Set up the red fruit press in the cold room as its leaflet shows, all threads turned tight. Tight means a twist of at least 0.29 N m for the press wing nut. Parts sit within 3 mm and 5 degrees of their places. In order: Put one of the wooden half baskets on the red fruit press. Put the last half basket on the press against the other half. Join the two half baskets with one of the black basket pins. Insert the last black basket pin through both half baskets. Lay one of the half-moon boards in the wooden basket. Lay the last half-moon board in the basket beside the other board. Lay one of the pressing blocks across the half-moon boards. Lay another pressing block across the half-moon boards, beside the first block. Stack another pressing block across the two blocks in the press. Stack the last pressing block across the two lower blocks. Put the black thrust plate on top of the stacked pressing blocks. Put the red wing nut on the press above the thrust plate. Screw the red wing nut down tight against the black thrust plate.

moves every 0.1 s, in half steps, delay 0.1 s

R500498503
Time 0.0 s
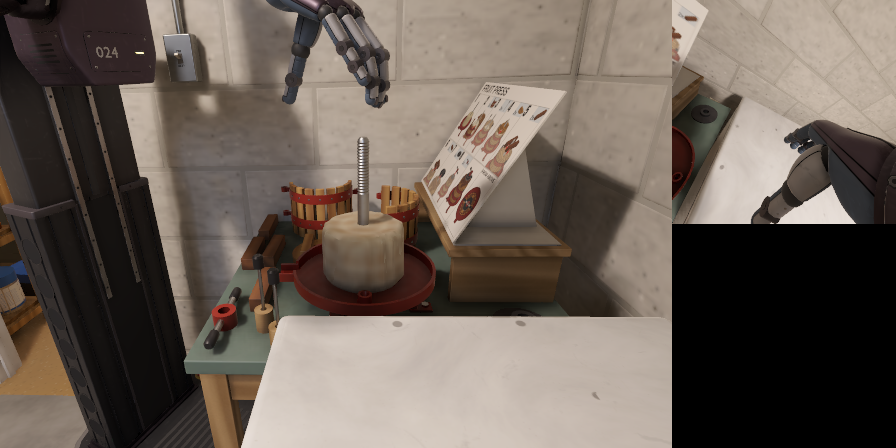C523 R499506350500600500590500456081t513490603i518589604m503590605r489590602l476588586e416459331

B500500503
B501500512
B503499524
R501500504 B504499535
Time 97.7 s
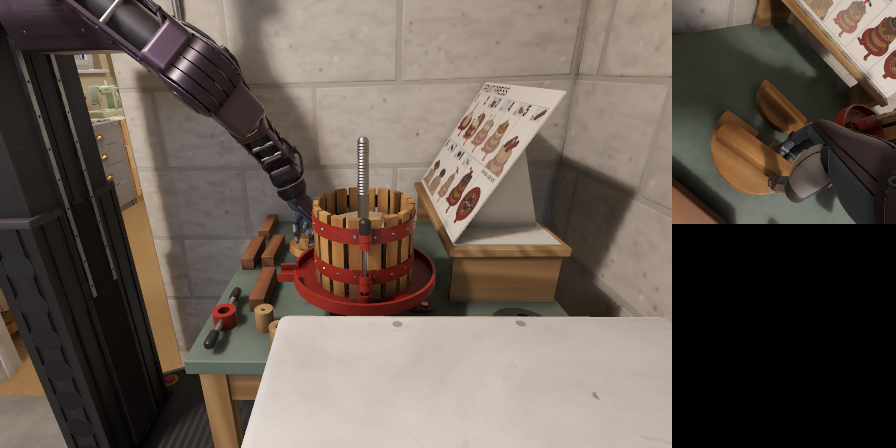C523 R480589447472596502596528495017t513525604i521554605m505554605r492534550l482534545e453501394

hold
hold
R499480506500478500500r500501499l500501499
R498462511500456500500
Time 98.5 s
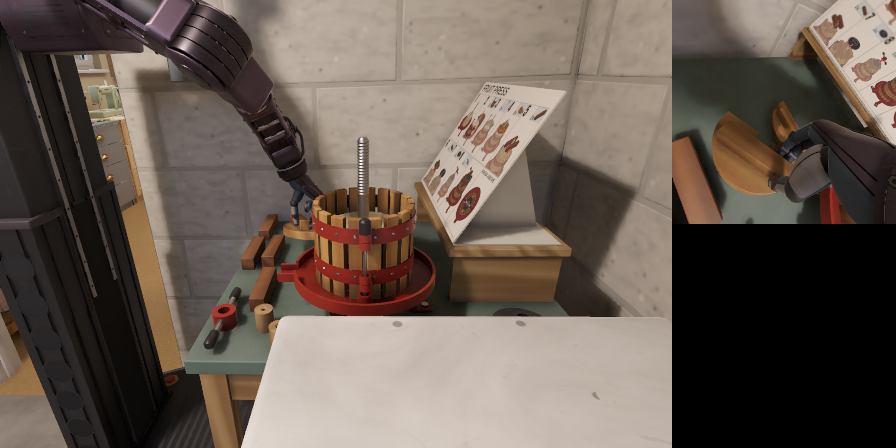C523 R480576450475596488586527542017t513525604i521554605m505554605r492535548l482535543e460491390

R495454513501448502500e517466486
R495454513501446502500
R496452512500446500500e516464491
R495454513500446500500e513466494
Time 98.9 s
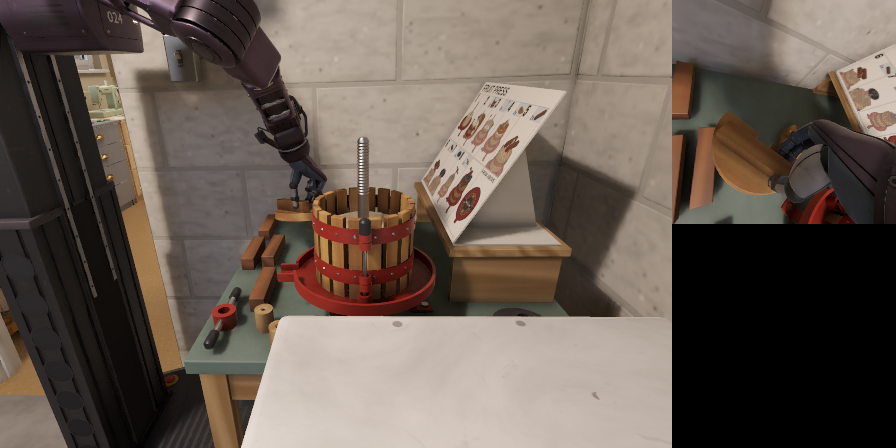C523 R480567452481596480567527569017t513525604i521554605m505554605r492535547l482535543e463483387

R495452513500446500500
R495452513500446500500e516460501
R495454513500446500500e511472502
R496458512500450500500
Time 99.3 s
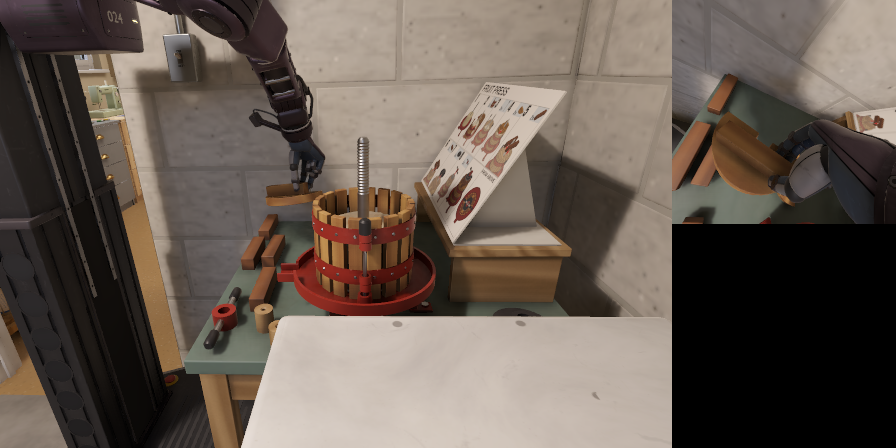C523 R479557455490596475534527590017t513525604i521554605m505554605r492535547l482535543e466476387

R496474508500470500500
hold
hold
hold
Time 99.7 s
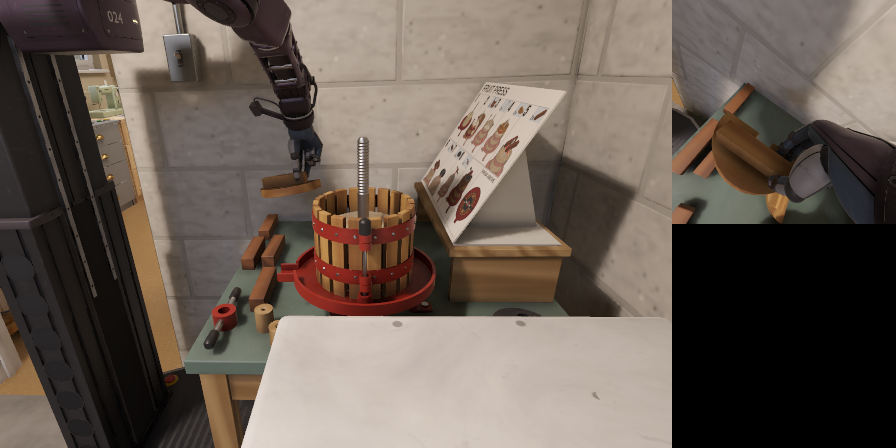C523 R479554455494596474522527594017t513525604i521554605m505554605r492535547l482535543e467473388

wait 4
R496498501 B500500504
B500500516
R498500501 B500500533
B500500549
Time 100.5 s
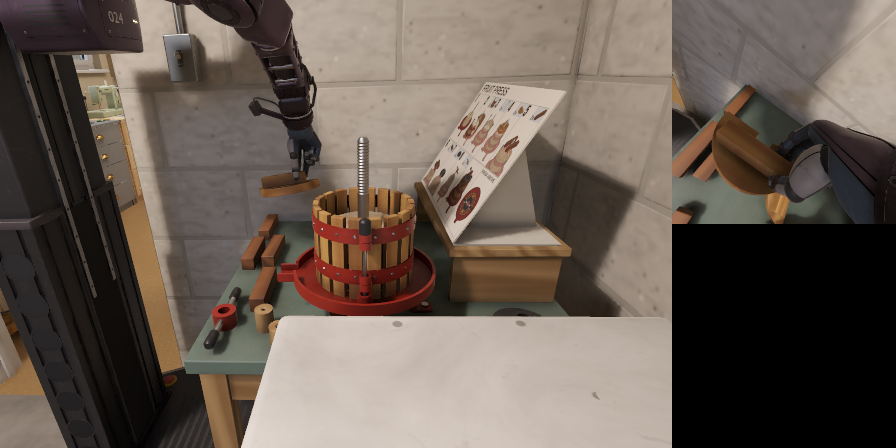C523 R477554462496596473516527595017t513525604i521554605m505554605r492535547l482535543e469473392

B501500560
B501500565
B501500564
B500500559
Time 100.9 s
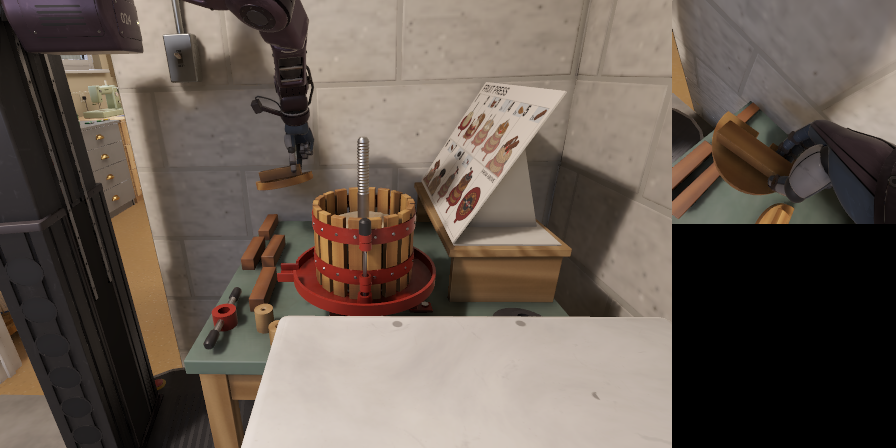C523 R473555479500596473499527596017t513525604i521554605m505554605r492535547l482535543e477473410

B500500550
B500500535
B501500516
hold
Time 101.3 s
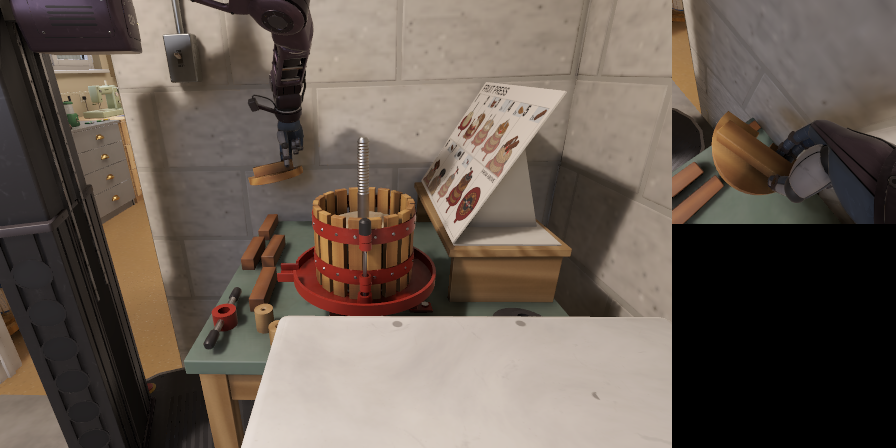C523 R468554489503596473489527596017t513525604i521554605m505554605r492535547l482535543e480473421

hold
hold
hold
hold
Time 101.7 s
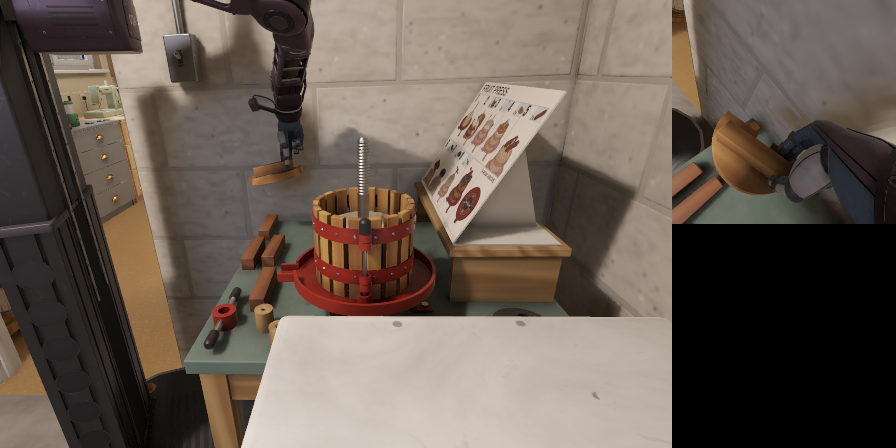C523 R468554489503596473489527596017t513525604i521554605m505554605r492535547l482535543e480473421

hold
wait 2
R495476493502504499500
R493450483500510497500
R492422471500514497500
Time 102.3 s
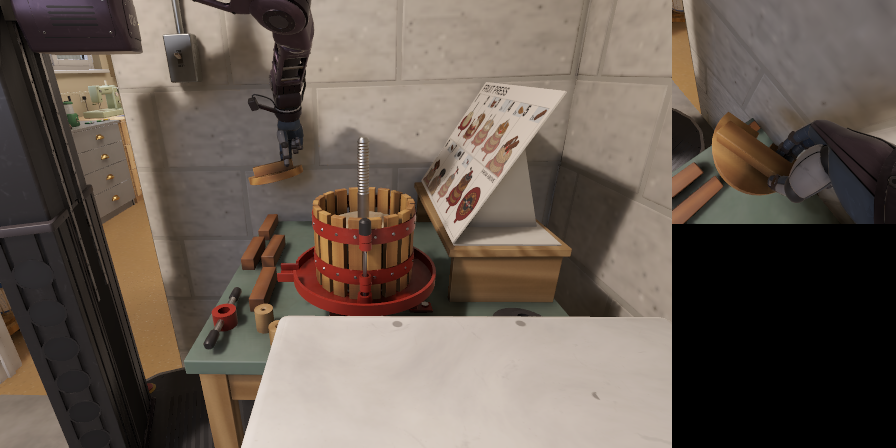C523 R468551488503596474491527596017t513525604i521554605m505554605r492535547l482535543e481470418

R492400464501518494500
R490390461501518494500
R491392460501516494500e510424451
R494394460499510496500i497485495r500501499
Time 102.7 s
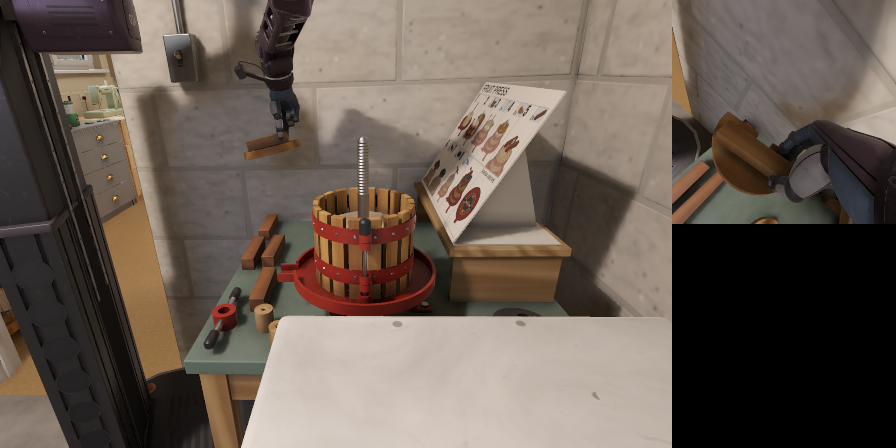C523 R467531480504597474504525597017t513525604i521554605m505554605r492535547l482535543e484457408

R496394459498504497500
R501398456496492498500
R507404454492480499500
R513420456488466501500
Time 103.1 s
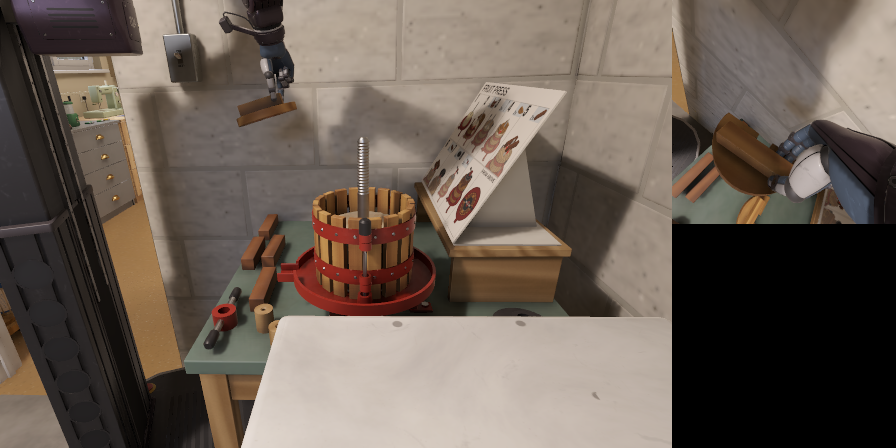C523 R467509470507596473504526596017t513524604i520554605m505554605r492536547l482535543e483441396

R518440463487456502500
R521462471487448502500
R521482478487448502500e498492494
R523498484486448505500e502500503
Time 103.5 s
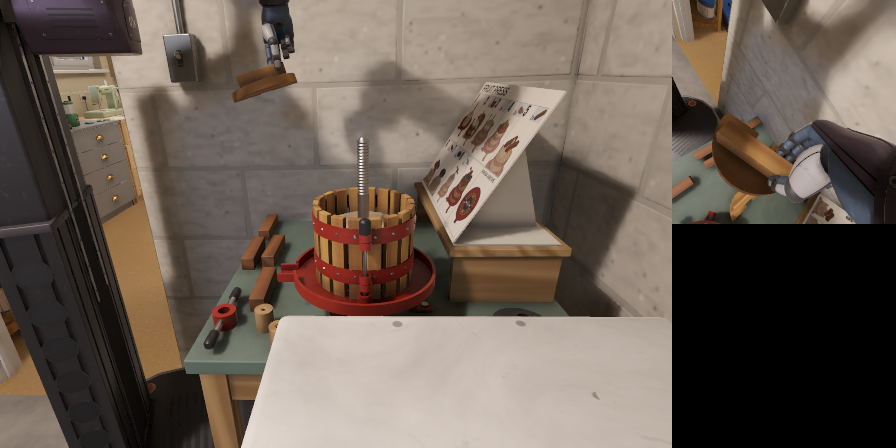C523 R471498462516594469473535590017t513524604i520554605m505554605r492536547l482535543e481436391

R522506487486448505500
R524510486488448504500e504508512
R525510483488448504500e501494516
R526510482488448504500e498478518
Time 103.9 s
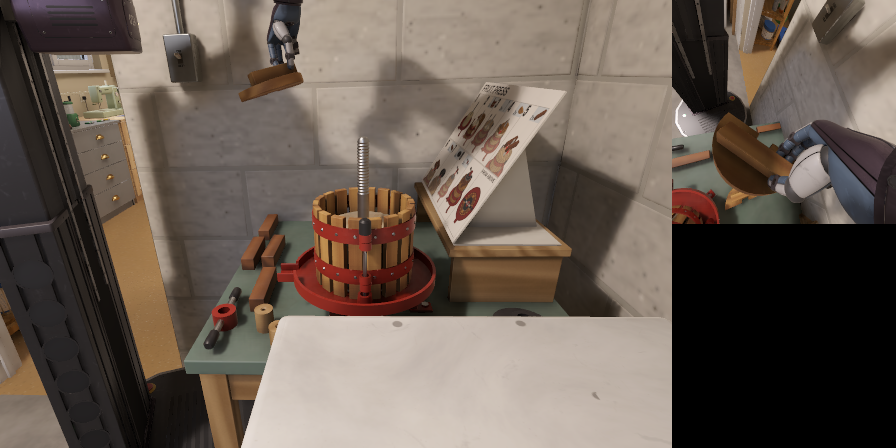C523 R477499458525591468441540570017t513524604i520554605m505554605r492536547l482535543e482437394

R529508479490446502500e497472519
R533506477490446502500e496474515
R538506474490448502500e496476515
R541506471491448501500e495476513
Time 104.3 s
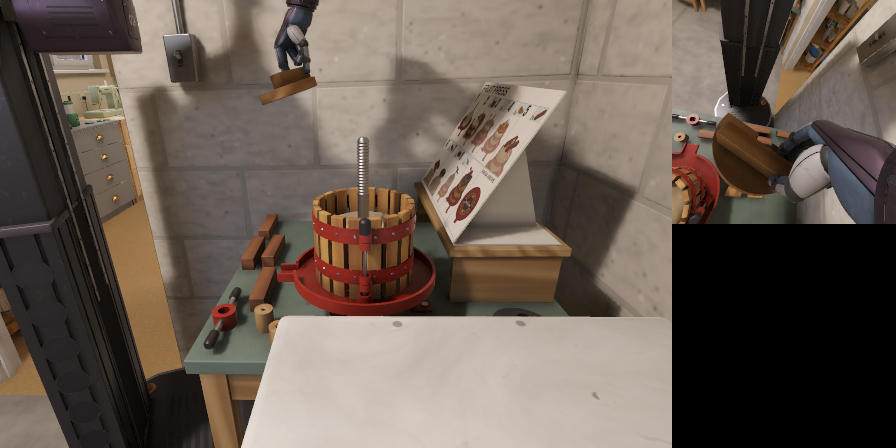C523 R486501453535590474417543534017t513524604i520554605m505554605r492536547l482535543e481432397

R545504466492446503500e494476509
R547504462492446503500e494478509
R551502462492446503500e495480506
R555502459494446502500e497488502
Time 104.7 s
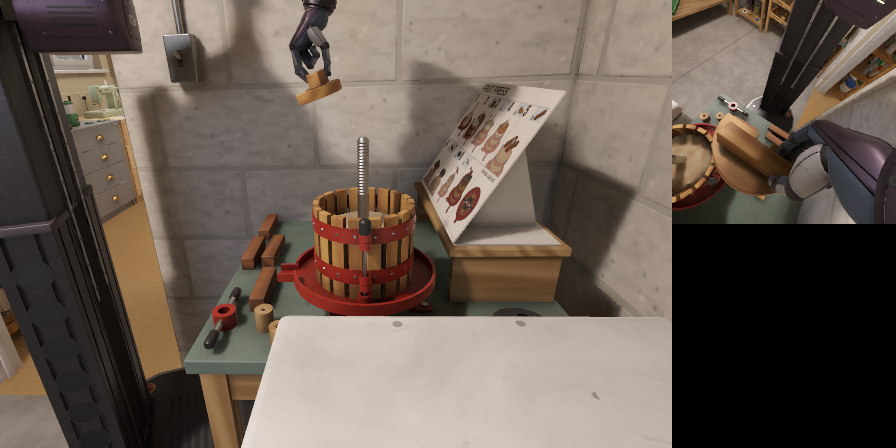C523 R496503446541590483409542502017t513524604i520554605m505554605r492536547l482535543e480428399

R557500455495448503500e496490498
R560500450495448503500e499498491
R564498448495448503500e498498490
R570500443497448502500e498498490
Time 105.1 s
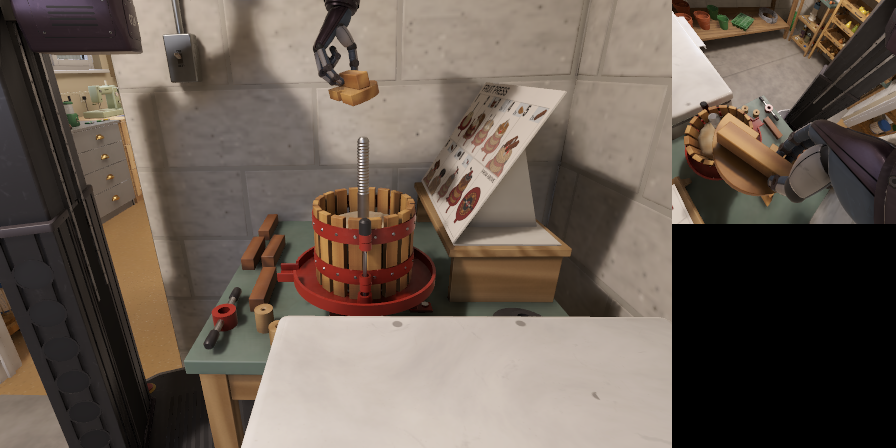C523 R511503435542591499416538462017t513524604i520554605m505554605r492536547l482535543e479427397

R572504442498450504500e502512486
R562522442497468507500e507530485
R546542443499492508500e511542492
R523560452499518508500e513550498
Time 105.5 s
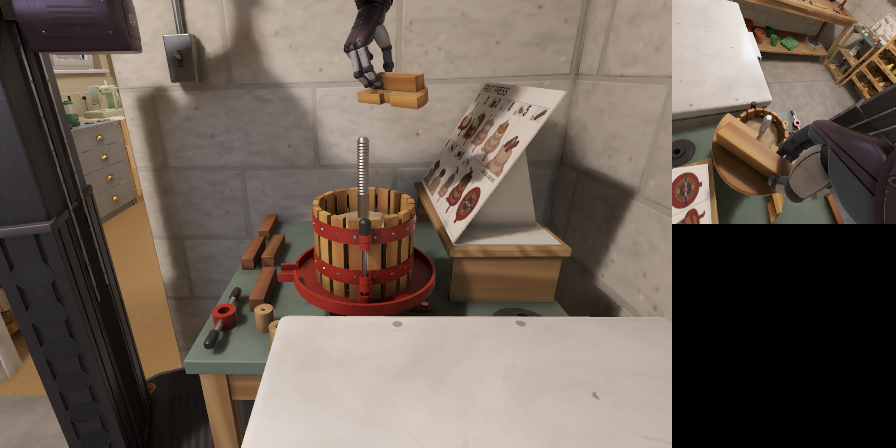C523 R523507424537593507425534443017t513524604i520554605m505554605r492536547l482535543e481432395

R501570467499538508500e513554505
R488574476498548511500
R482574478498552511500
R481574479499554508500
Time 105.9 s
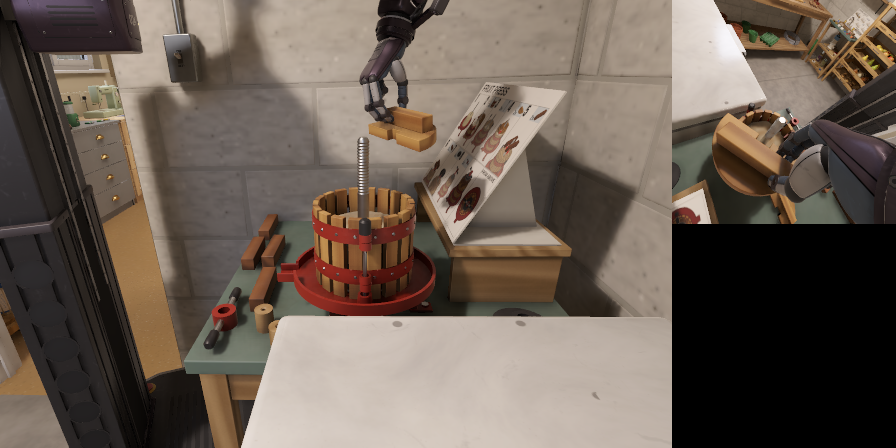C523 R524522416530595497410527466017t513524604i520554605m505554605r492536547l482535543e483445396

R482572478499552508500
R486560483500542507500
R489544488499530506500e499542506
R491526494500520503500e500522507
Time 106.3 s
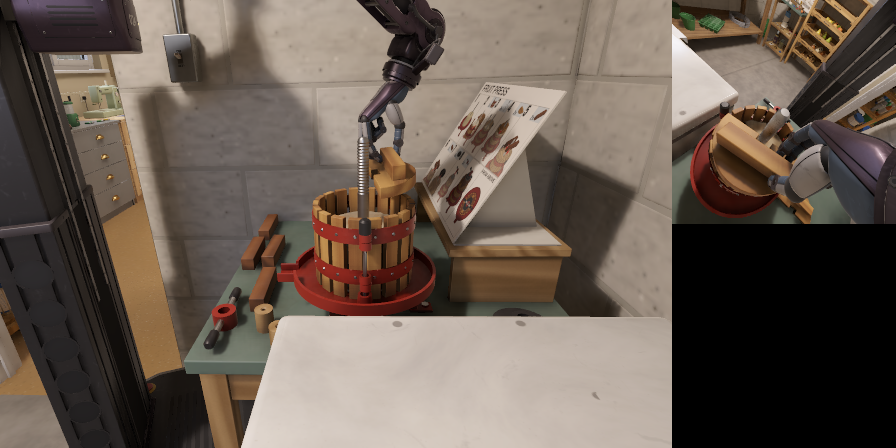C523 R521537411521597488402521499017t512524604i520554605m505554605r492536547l482535543e483457396

R494512499500510500500
R496502501500504500500
hold
hold
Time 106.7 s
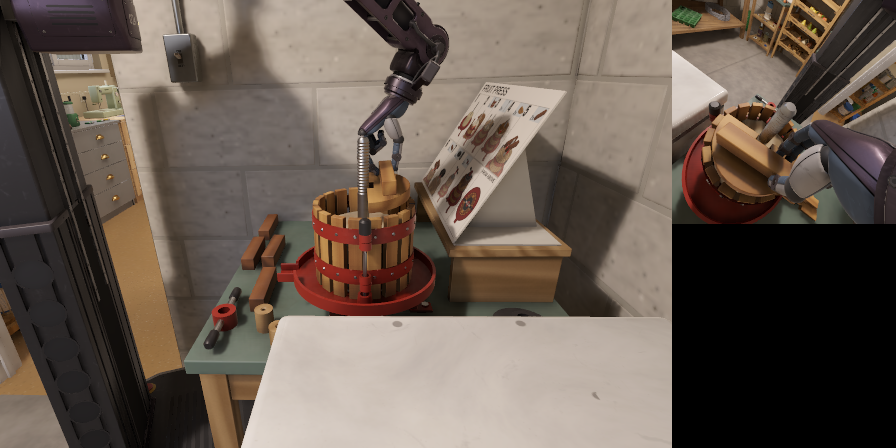C523 R520540411519597486402520506017t512524604i520554605m505554605r492536547l482535543e483459397

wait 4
R497496502
hold
hold
hold
R492500496505498497500
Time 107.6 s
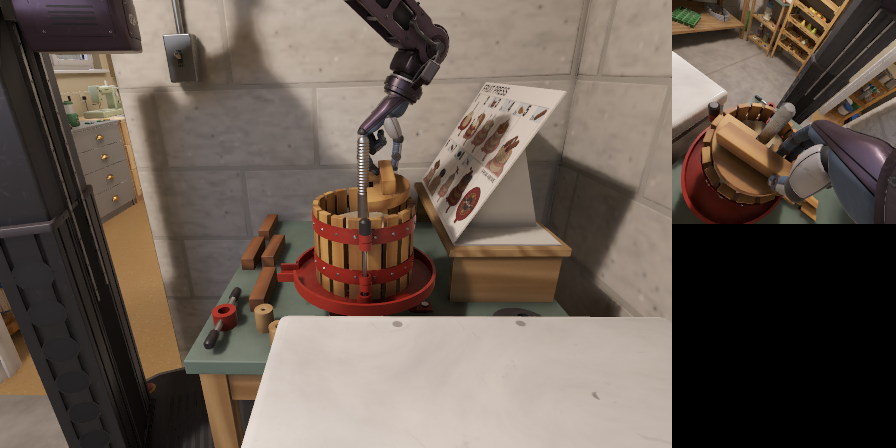C523 R520539411519597486402520506017t512524604i520554605m505554605r492536547l482535543e483458397

R489504491510498490500
R486512490515498487500e490492444
R486520490516498489500e487512443
R489532495510498493500e490528468
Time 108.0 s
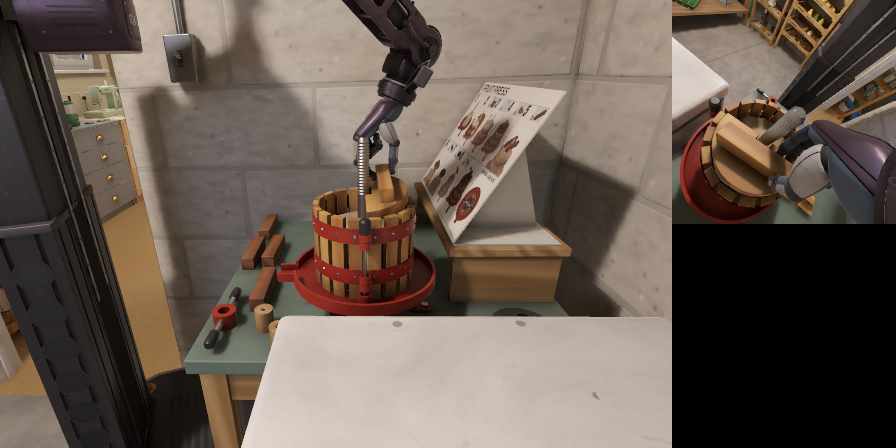C523 R518542409526596496404526506017t513524604i520554605m505554605r492536547l482535543e481457387

R494540499
R498540501
R501534504
R503526508t502527489i497485494m500487494
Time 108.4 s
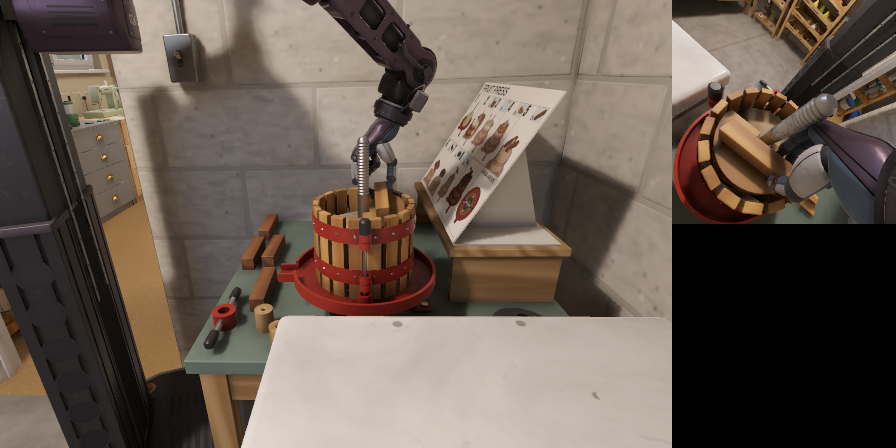C523 R518551409527596498404527506017t513524604i520554605m505553605r492536547l482535543e481464388

R505516511
R504506509
hold
R498502504
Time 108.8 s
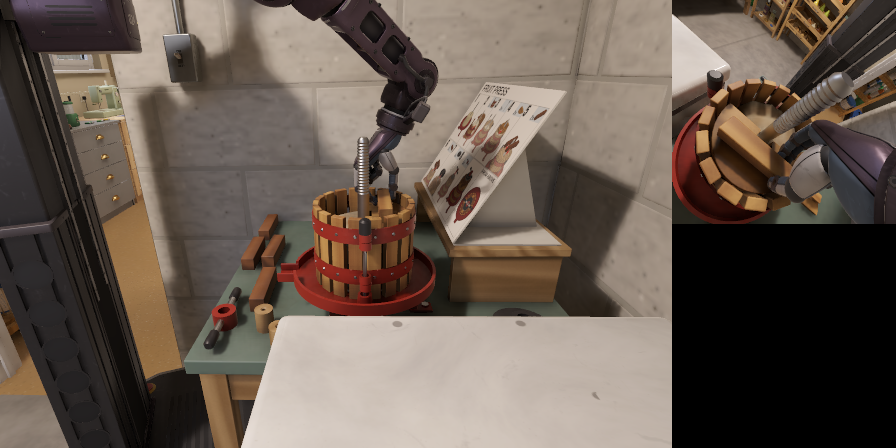C523 R519553410527596497404527506017t512523604i518553605m506553605r492536547l482535543e481467391

Ri499487495m499488495
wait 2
Rt501515496i500494498m499494498
Rt501500500i500500501m500499500
Rt500498500i500502500m500502500
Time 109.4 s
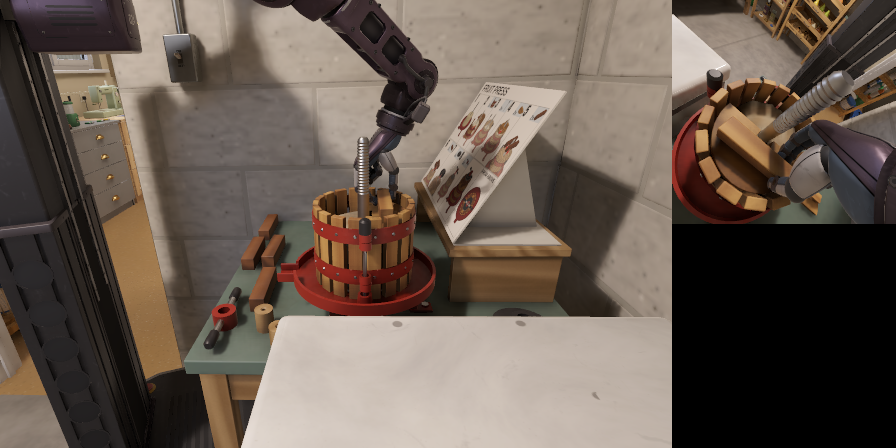C523 R519553410527596497404527506019t512522605i519553605m506553605r492536547l482535543e481467391

R498500501t500497500i499504500m501504500
Rm500504500
hold
Ri501500500r500500501l500500501
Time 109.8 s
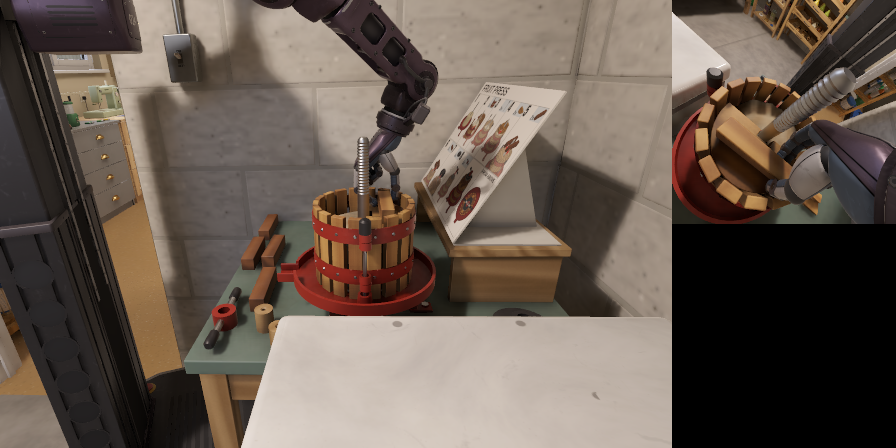C523 R519553410527596498404527506025t512519605i518556605m506557605r492536547l482535543e481467391

Ri501501500m500501500r500498505l501498502
Rt501501500i502501501r500499504l500498504
Ri501502501r500499506l500499503
Rr500499504l500500502
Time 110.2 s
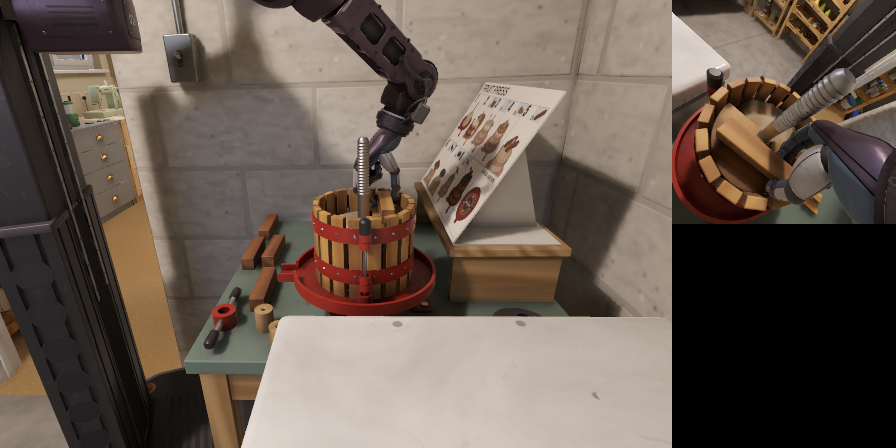C523 R519553410527596498404527506026t513520605i519558605m506558605r492535552l482533546e481467391

Rr500499504l501500501
Ri501501500l500500501
Rt500506500i501495500m499496501l500500503
hold
Rt500501500i500495500m500495500
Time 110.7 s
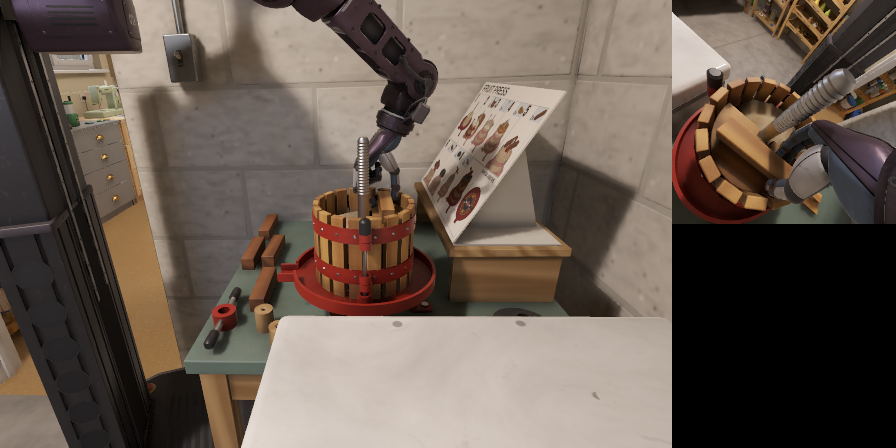C523 R519553410527596498404527506022t513521605i520556605m505557605r492534555l482533548e481467391

Rt500506498i499497499
Rt501518495i498493498m500493497r500500499l501500499
Rt503529489i498488496m499489495r500500497l501500498
Rt504531487i498486495m499487493
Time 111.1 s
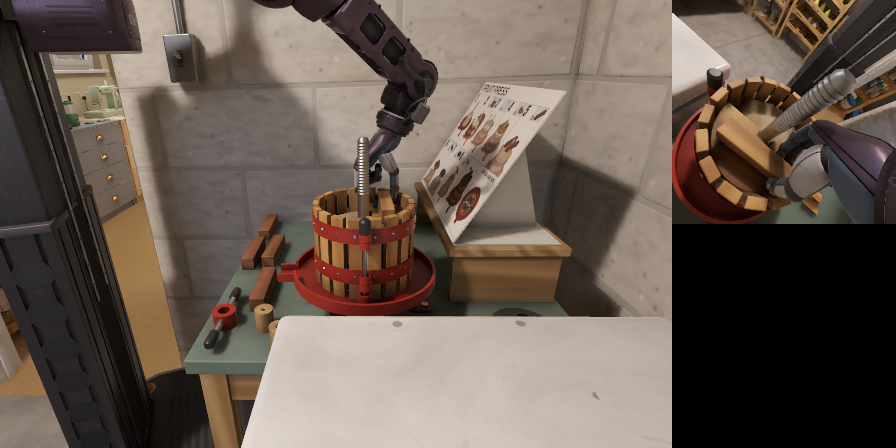C523 R519553410527596498404527506019t512523605i520554605m506554605r492534555l482533549e481467391

R496498501i498485495m499486494l500500498
Rr500500498l500500498
Rm499486494r500500498
Rr500500498l501500498
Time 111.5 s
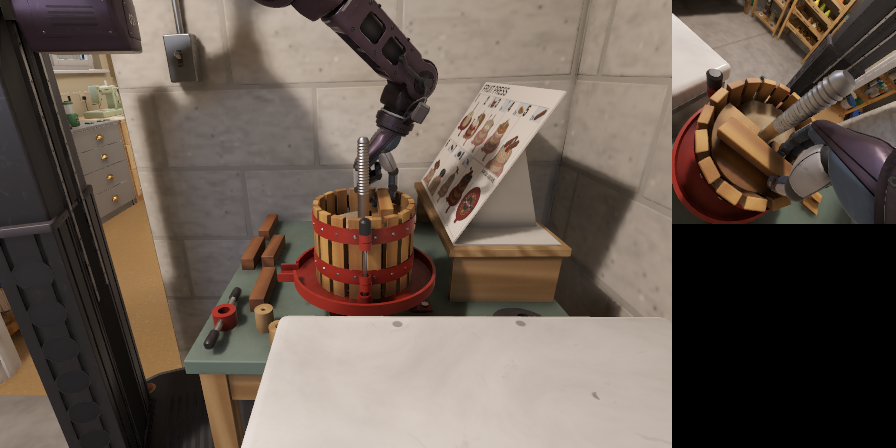C523 R519553410527596498404527506017t512524604i519554605m505554605r492534551l482533546e481467391

hold
R497500502r500500498l500501498
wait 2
Rt502523492i499488496m500489496l500500499
Rt501508498i500496499m500496499l500499500
Rt500499500i500501500m500501500r500500501l500500501
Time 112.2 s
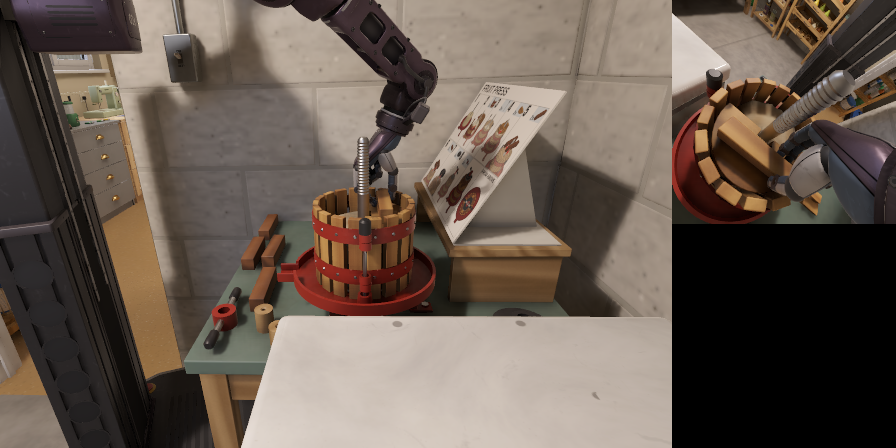C523 R519553410527596498404527506018t512524605i520554605m506554605r492533549l482534544e481467391

Rt500497500i499503500m499503500
Rt500497500i499505500m500505500
hold
Ri500503500m500501500
